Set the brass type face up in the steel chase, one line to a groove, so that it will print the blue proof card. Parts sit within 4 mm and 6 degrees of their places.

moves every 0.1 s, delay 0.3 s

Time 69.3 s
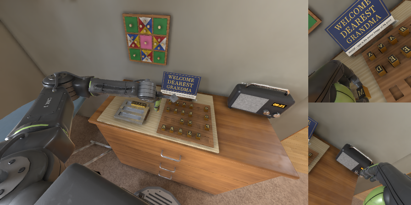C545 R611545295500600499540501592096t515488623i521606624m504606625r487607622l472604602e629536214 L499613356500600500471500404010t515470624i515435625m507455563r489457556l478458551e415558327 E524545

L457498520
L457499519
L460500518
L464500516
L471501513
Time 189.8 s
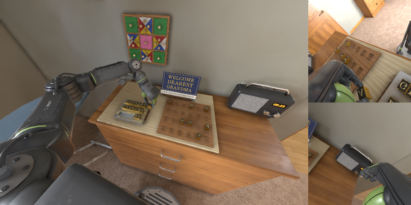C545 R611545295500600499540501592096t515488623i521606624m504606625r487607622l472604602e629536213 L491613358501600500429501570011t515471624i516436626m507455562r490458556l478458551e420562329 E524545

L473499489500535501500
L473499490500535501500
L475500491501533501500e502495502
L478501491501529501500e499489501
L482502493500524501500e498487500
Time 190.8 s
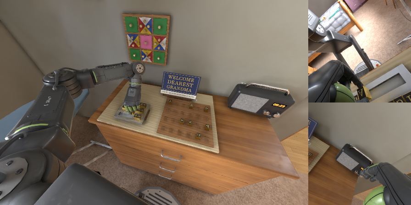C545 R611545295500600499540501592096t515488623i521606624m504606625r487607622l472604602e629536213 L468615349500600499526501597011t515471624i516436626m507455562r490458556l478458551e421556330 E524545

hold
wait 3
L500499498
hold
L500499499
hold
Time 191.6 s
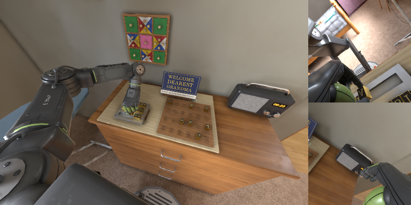C545 R611545295500600499540501592096t515488623i521606624m504606625r487607622l472604602e629536213 L468615349500600499528501596011t516471624i516436626m507455562r490457556l478458551e421555330 E524545

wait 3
L500500498500500499500
L500502497500500498500
L500504498
L499505499
L499505499
L499505499
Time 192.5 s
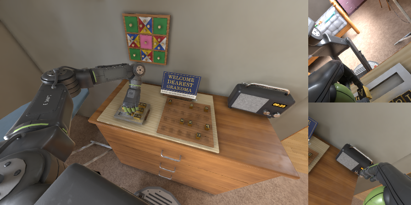C545 R611545295500600499540501592096t515488623i521606624m504606625r487607622l472604602e629536214 L468616349502600499528500596011t516471624i516436626m507455562r490457556l478458551e420556330 E524545

L500504499
L500504499
L500504499
L499504499
L500503499
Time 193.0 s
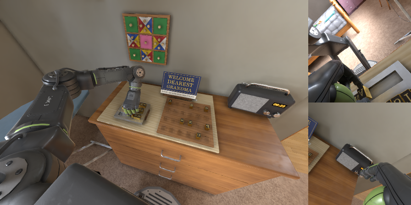C545 R611545295500600499540501592096t515488623i521606624m504606625r487607622l472604602e629536213 L468619349502600499528500596011t516471624i516436626m507455562r490457556l478458551e420557330 E524545

L502502499
L502501498
L500501499
hold
L500499499
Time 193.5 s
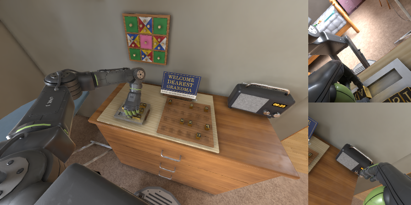C545 R611545295500600499540501592096t515488623i521606624m504606625r487607622l472604602e629536213 L469621349501600499528500596011t516471624i516436626m507455562r490457556l478458551e421558330 E524545

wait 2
Lt501490497i501510497
Lt500499500i500501500
Lt500502500i500498500
Lt500504500i500496500
Lt500504500
L499498499t500502500
L499493499i499498500m500501505r500502504l500501504
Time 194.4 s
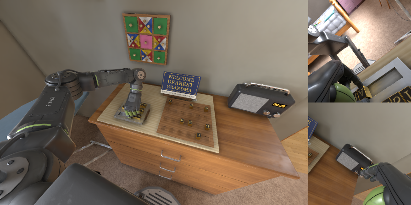C545 R611545295500600499540501592096t515488623i521606624m504606625r487607622l472604602e629536214 L469622349502600499528500596014t516473624i516434626m507455562r490457556l478458551e421558330 E524545

L500487499t499500500m500502507r500501504l500501503
L502484499500497500500m500502507r500502507l501502506
L504484498500493500500m499500506l500501503
L509487498500488500500m499500505r500500503l500500503
L515490497500483500500m500500502r500500502l500500502
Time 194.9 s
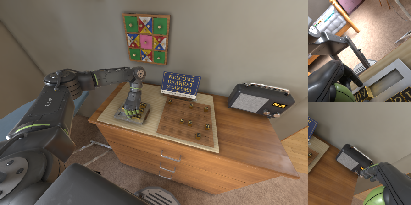C545 R611545295500600499540501592096t515488623i521606624m504606625r487607622l472604602e629536214 L469618348502600499528500596017t516476624i515431626m507457568r490459559l478460554e421557330 E524545

L521495496500476500500m500500502r500500502l501501502e502498501
L525498495500471500500r500500502l501500501e498498499
L527499494500468500500l501500501e497499499
L529499494500466500500r500500501
L529498494500465500500
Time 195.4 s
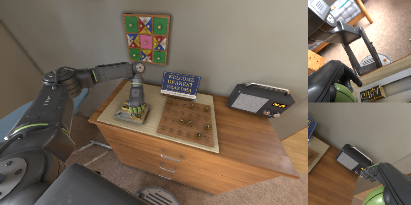C545 R611545295500600499540501592096t515488623i521606624m504606625r487607622l472604602e629536213 L477614347501600500496500600017t515476624i515430626m506457574r490460565l478461559e420556330 E524545

L530499494500464499500
L530500494500465499500
L530499495500465500500e494498497
L530499495500465500500e495493498
L530499494501465499500
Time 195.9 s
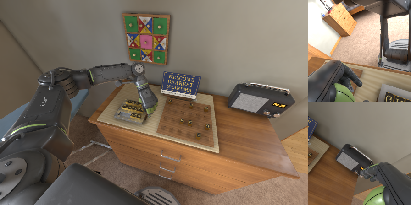C545 R611544295500600499540501592096t515488623i521606624m504606625r487607622l472604602e629536214 L493613345500600501437500578017t515476624i515430626m506457574r490459566l479461559e417557328 E524545

L529500494501465499500
L529498494501465500500
L528499494500467500500
L527499494500468499500
L526500495500468499500e520497508
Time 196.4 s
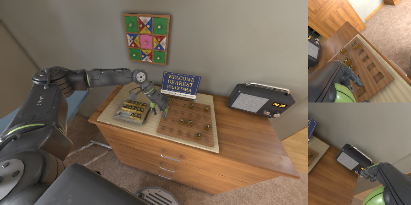C545 R611544295500600499540501592096t515488623i521606624m504606625r487607622l472604602e629536214 L509614343499600501403499524017t515476624i515430626m506457574r490459566l479461559e417553328 E524545

Re500498498 L527499494500468499500e523510509
Re500499498 L528499494500467499500e529518510
L528499495500466499500
L530498496500464499500
L530499495500464500500
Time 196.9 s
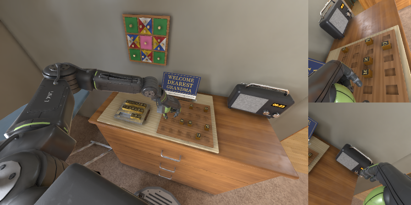C545 R611545295500600499540500592096t515488623i521606624m504606625r487607622l472604602e629535213 L524614340499600500406499466017t515476624i515430626m506457574r490459566l479461559e428554333 E524545

L529499495500466500500
L526500494500469499500
L521502495500473499500
L516505496500479500500e538503496
L511506498500485500500
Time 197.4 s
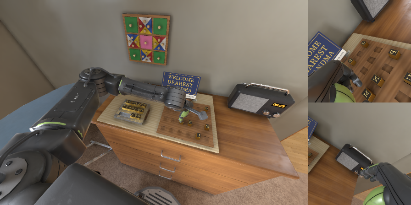C545 R611545295500600499540501592096t515488623i521606624m504606625r487607622l472604602e629535213 L540614337500600500444500417017t515476624i515430626m506457574r490459566l479461559e454559336 E524545

L506505499501491500500
L502503499500495500500
L500501499
hold
hold
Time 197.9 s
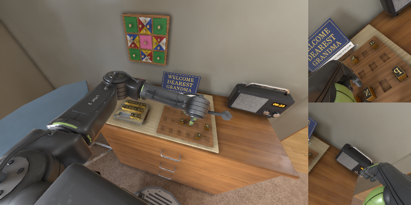C545 R611545295500600499540501592096t515488623i521606624m504606625r487607622l472604602e629535213 L547617336500600500471500404017t515476624i515430626m506457574r490459566l479461559e466561334 E524545

hold
hold
hold
L498498500
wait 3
L499504501t500502500i500499499
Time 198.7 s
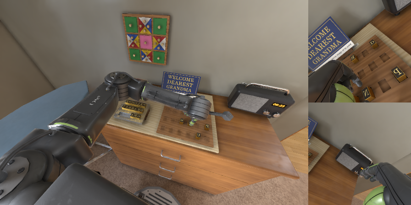C545 R611545295500600499540501592096t515488623i521606624m504606625r487607622l472604602e629535213 L547617336500600500472500404017t515476624i515430626m506457574r490459566l479461559e466561334 E524545

L499509502
L499511502
L500510500
L500509500
L499506500
hold
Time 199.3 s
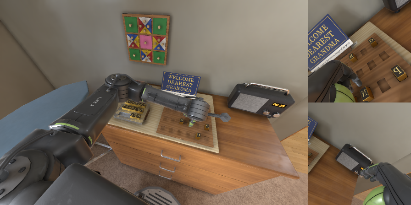C545 R611545295500600499540501592096t515488623i521606624m504606625r487607622l472604602e629535213 L547621337500600500472500404020t515478624i515429625m506457574r490459566l479461559e466563334 E524545

L498500499
hold
hold
Lt500495500i500504500
Li500510501
Lt500495500
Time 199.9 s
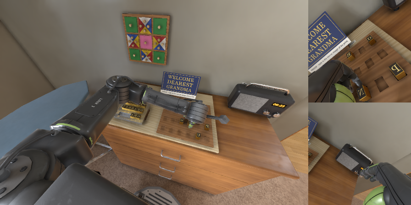C545 R611545295500600499540501592096t515488623i521606624m504606625r487607622l472604602e629535213 L547623337500600500472500404020t515478624i515429625m506457574r490459566l479461559e466565334 E524545

Lt500496500i499500500
Lt500496500i500498499
Lt500495499i501511498m500500499r500500499
Lt501490497i503519495m500500497r500500497l500500498
Lt501485495i504523493
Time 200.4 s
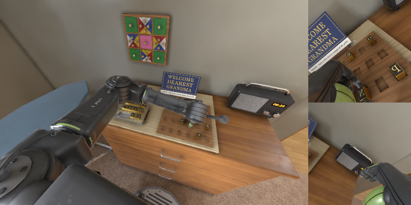C545 R611545295500600499540501592096t515488623i521606624m504606625r487607622l472604602e629535213 L547623337500600500472500404012t515472625i515433626m506457574r490459566l479461559e466565334 E524545

Lt501484495m500500497r500500497l501500497
L499498498m500500497r500500497
L499493498m500500497l501499498
L498487498m500500497r500500497l500500498
L495480499
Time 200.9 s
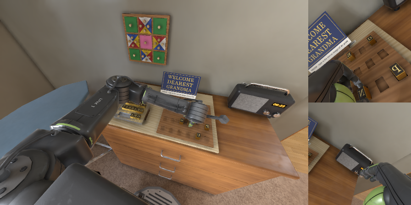C545 R611545295500600499540501592096t515488623i521606624m504606625r487607622l472604602e629535213 L547623337500600500472500404010t516472624i517437626m506457570r490460562l479461556e466565334 E524545

L490476502t502483495i501518493m500500497r500499497l500500498
L482480503e484486504
L474486504i502518494m500500497r500499498l500499498
L466492505
L458497506m500499498r500499498
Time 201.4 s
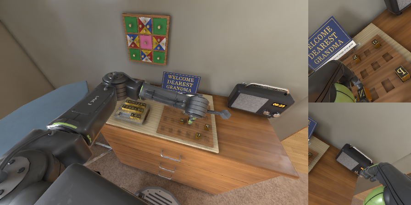C545 R611545295500600499540500592096t515488623i521606624m504606625r487607622l472604602e629535213 L543615338500600500472500404010t515473624i515438626m506456566r490459558l479460553e462560335 E524545

L453499507t502482495l500499499
L452499507e453497496
L451499507e449494493
L451499507e449494489
L450499508
